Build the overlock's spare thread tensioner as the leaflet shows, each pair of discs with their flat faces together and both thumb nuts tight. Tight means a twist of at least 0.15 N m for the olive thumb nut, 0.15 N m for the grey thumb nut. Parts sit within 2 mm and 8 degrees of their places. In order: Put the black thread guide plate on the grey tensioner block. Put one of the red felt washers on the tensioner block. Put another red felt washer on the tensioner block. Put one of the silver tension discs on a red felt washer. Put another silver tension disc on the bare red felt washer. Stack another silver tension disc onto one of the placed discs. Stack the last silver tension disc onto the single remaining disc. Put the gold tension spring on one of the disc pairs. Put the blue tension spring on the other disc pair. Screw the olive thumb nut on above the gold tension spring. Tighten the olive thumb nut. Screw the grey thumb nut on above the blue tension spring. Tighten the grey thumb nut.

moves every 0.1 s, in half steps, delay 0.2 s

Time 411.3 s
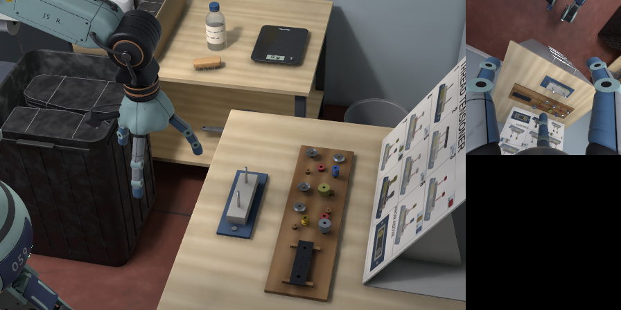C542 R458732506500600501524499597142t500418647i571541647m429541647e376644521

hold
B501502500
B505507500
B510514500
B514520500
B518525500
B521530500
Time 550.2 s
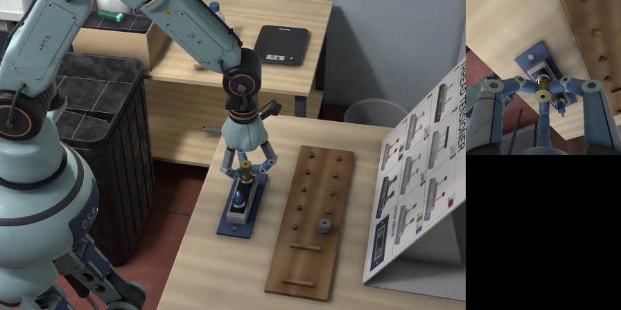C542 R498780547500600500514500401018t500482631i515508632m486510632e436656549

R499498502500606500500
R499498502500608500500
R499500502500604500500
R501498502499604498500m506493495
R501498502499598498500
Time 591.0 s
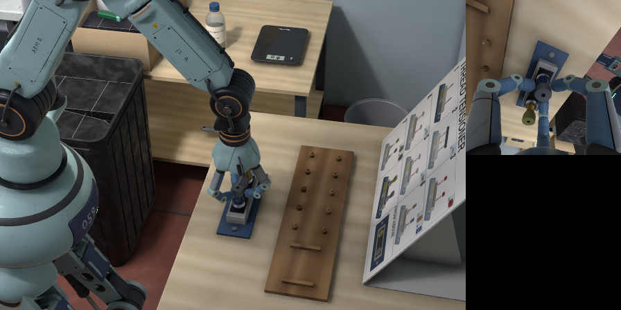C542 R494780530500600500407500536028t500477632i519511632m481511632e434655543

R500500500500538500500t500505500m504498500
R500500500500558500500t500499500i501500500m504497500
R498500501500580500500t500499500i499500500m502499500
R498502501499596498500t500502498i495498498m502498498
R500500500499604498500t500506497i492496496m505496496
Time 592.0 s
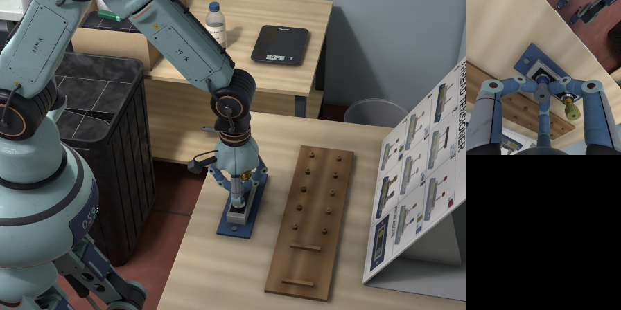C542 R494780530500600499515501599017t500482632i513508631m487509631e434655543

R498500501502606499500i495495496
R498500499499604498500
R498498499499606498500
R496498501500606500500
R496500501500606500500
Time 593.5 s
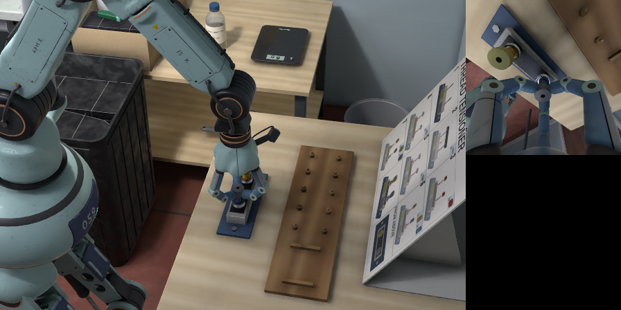C542 R494780529500600500496500400018t500482632i514509631m487509632e434655543

R499498504499606498500
R501500504500606500500
R501500504500604500500
R501498504499606498500
R501498502499598498500
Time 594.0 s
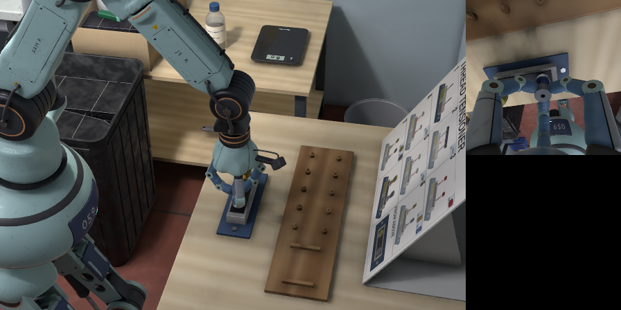C542 R494780529500600500414500450017t500482632i514509631m487509632e434655543

R501498502500560500500
R502498501500522500500
hold
Rt500506497i494495496m504492495
R502500501498498501500t500504498i495496497m504495497
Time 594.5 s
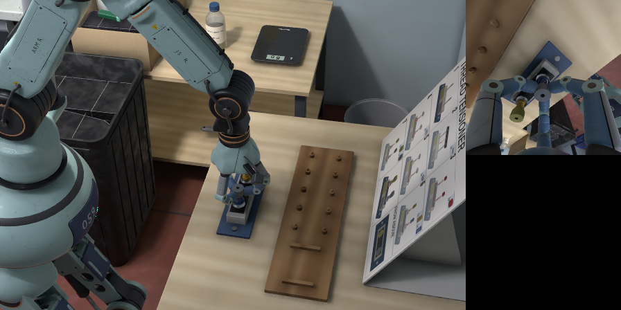C542 R494780530500600500400500505017t500482632i514508631m487509631e434655543

R502500501498492501500t500502499i498499499m501498499
R502498501500480500500t500499500i501501500m499501500
R502498501500460500500t500497500i503501500m497501500
R501500502500442500500t500496500i503501500m497502500
R500500500501420502500m498501500
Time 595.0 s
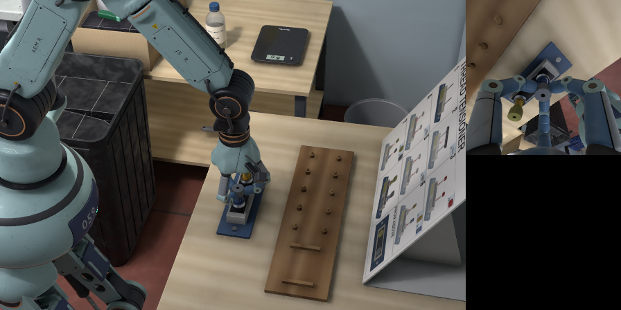C542 R494780530500600500400500494020t500481632i515510632m486510632e434655543

R502500499501404502500t500499500
R502500499500396500500
R500500500500394500500i501500500m498501500
R498500501501396502500
R500500500501394502500m498500500
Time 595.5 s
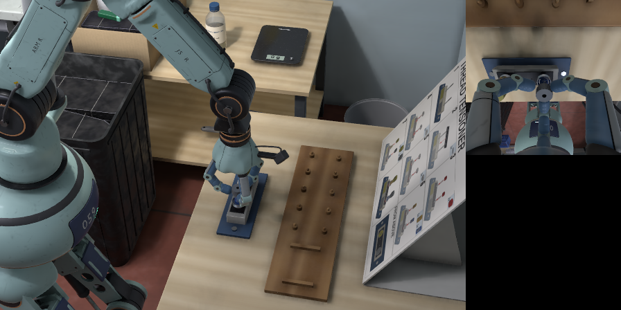C542 R494780530500600500438500422026t500478632i518511632m484511632e434655543

R500500500500394500500
R500500500500396500500
R500500500500394500500i501501500
R500500500501394502500m499500500
R500500500501396502500
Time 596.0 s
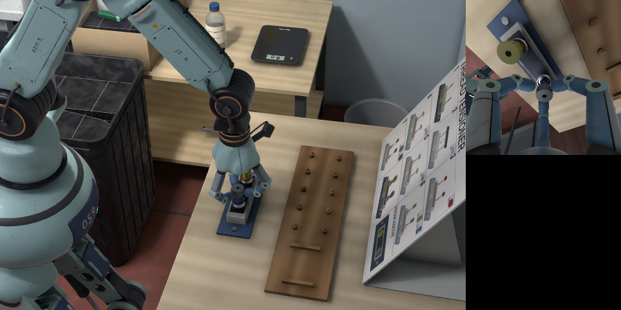C542 R494780530500600500533500406027t500478632i519511632m482511632e434655543

R500500500500396500500
R500500500500394500500
R500500500499396502500
R500500500499394502500
R500500500500394500500
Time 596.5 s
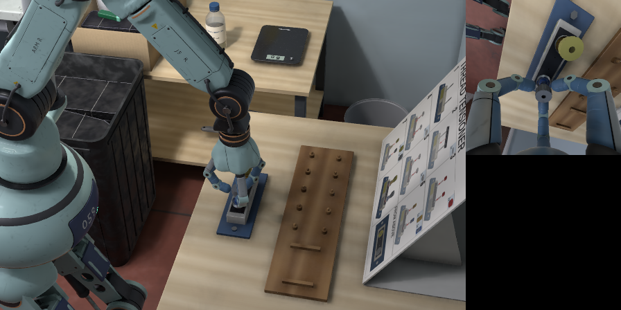C542 R494780530500600500597500477029t500478632i519512632m481511632e434655543

R500500500500396500500
R500500500501396502500
R500500500501396502500
R500500500500394500500
R500500500500394500500
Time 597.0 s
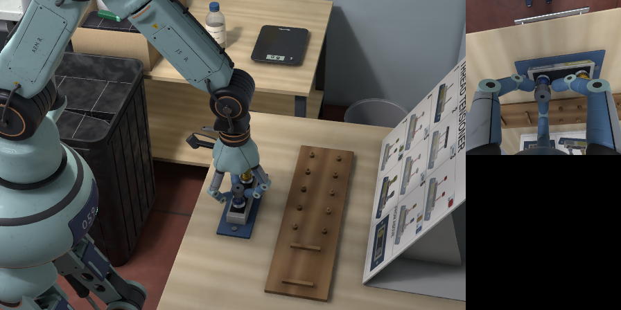C542 R494780530500600500572500570029t500478632i519512632m481511632e434655543

R500500500499396502500
R500500500499396502500
R500500500500396500500
R500500500500394500500
R500500500500396500500
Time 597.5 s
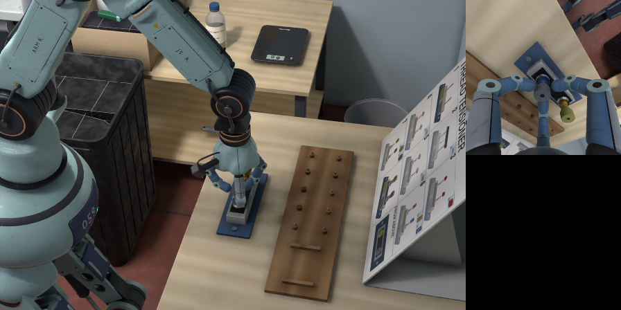C542 R494780530500600500478500598029t500478632i519512632m481511632e434655543

R500500500501396502500
R500500500501404502500
R500500500500438500500
hold
hold
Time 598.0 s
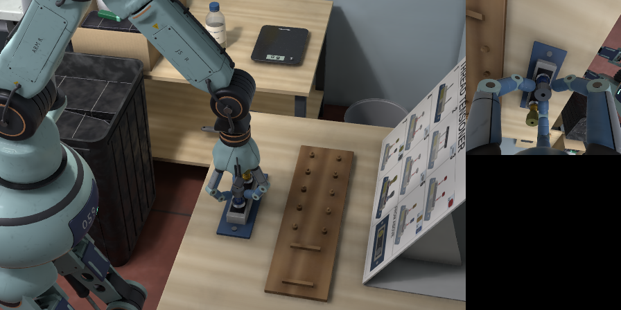C542 R494780530500600500409500541029t500478632i519512632m481511632e434655543

R500500500500500500500
hold
R500500500500502500500t500505500i496498500m504498500
R500500500500508500500
R500500500500518500500i496497500
R500500500500538500500t500498500i496497500m504498500
R500500500500558500500i501500500m504498501
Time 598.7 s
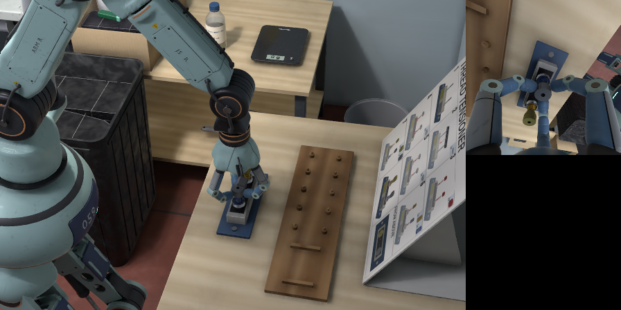C542 R494780530500600500408500540023t500480633i517510632m483510632e434655543

R500502500500578500500t500500499i499500500m501499501
R500502500499596498500t500504499i496499498m502498498
R500500500499604498500t500506497i492496495m505496495
R500500500500606500500t500507497i491495494m507494494
R499500498500604500500
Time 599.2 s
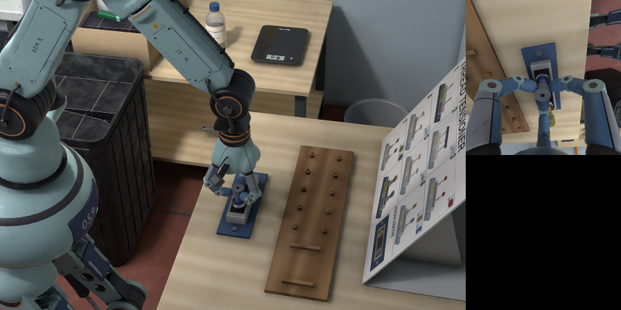C542 R494780530500600500448500586020t500480632i516509633m486509633e434655543

R499500498499606498500t500506497i494496496
R500500500499604498500
R498498501502606499500
R498498499502604499500
R498500499500608500500
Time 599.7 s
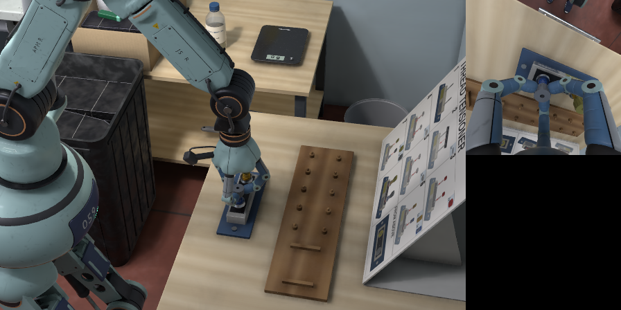C542 R494780530500600499545501589018t500482632i513509631m487509632e434655543

R498500501499606498500
R498500501499604498500
R496498501502606499500
R496500501502604499500
R496500501499606498500
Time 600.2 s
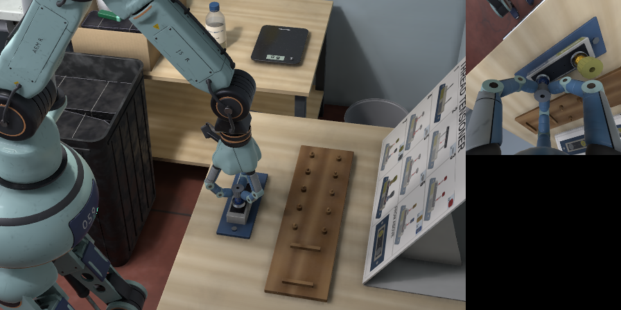C542 R495780530500600499600500510018t500482632i513509631m487510632e434655543

R497498503499606498500
R497500503500604500500
R497500503500606500500
R497498503499606498500
R499500502499606498500
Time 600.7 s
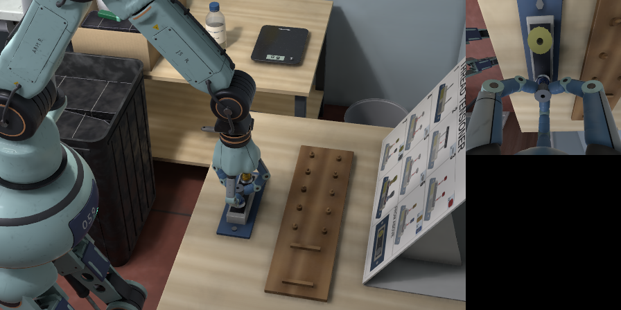C542 R494780529500600500562500422018t500482632i513509632m487510632e434655543

R499500502500604500500
R499498502500606500500
R499500504499604498500
R499500504499606498500
R499498502499606498500
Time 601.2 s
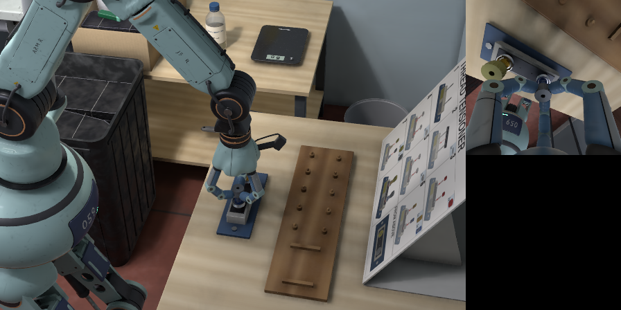C542 R494780529500600500467500406018t500482632i514509632m487510632e434655543

R501500502500604500500
R501500502500606500500
R501498502500598500500
R501498502500562500500
hold
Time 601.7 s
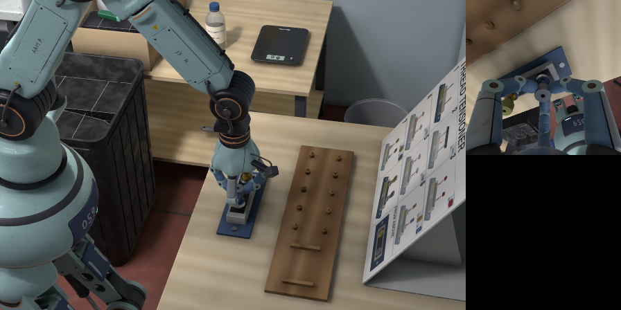C542 R494780530500600500403500477018t500482632i514509632m487510632e434655543

hold
Rm504494496
Rt500504497i495497497m504495497
R501500502498492501500t500501499i498499499m501498499
R501500502498482501500t500499500i501500500m499501500
R502500501500462500500t500497500i503501500m497502500
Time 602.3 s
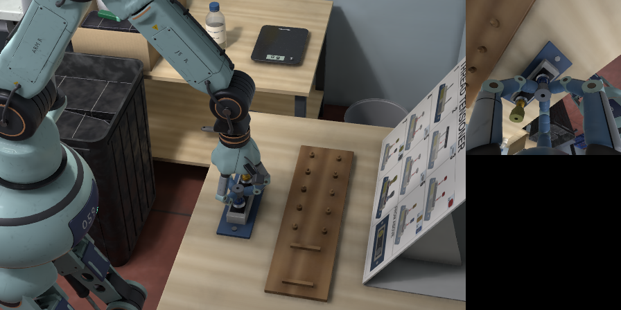C542 R494780530500600500400500504018t500482632i514509632m487510632e434655543

R501500502500442500500t500496500i503501500m497502500
R500500500500422500500t500497500
R500500500500404500500t500499500
R500500500501398502500i501500499
R500500500501398502500i501500500m498500500
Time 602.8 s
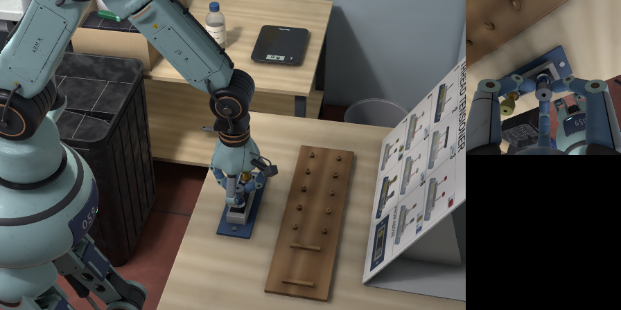C542 R494780530500600500408500461026t500478632i518511632m484512632e434655543

R500500500500398500500
R500500500500398500500
R500500500501396502500
R500500500501398502500m499500500
R499500498500398500500
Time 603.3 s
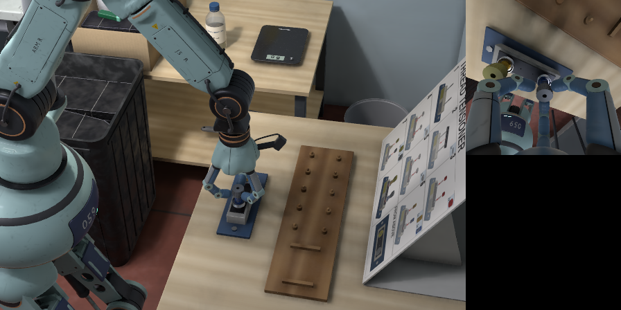C542 R494780530500600500482500402027t500478632i519511632m482512632e434655543

R499500498500398500500i501500500
R500500500501400502500
R500500500501398502500
R500500500500398500500
R500500500500398500500m499499500
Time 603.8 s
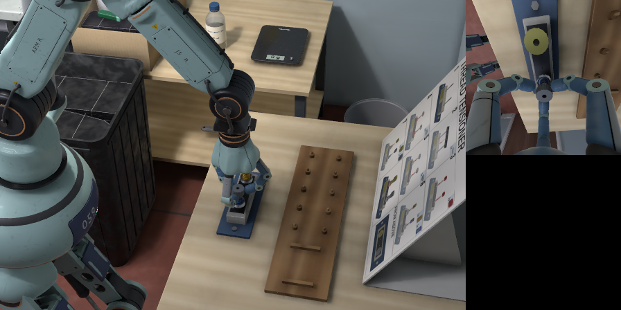C542 R494780530500600500571500430028t500478632i519511632m481512632e434655543

R500500500500398500500
R500500500498398501500
R500500500499398502500
R501500502501398502500t500500501
R502500499501398502500
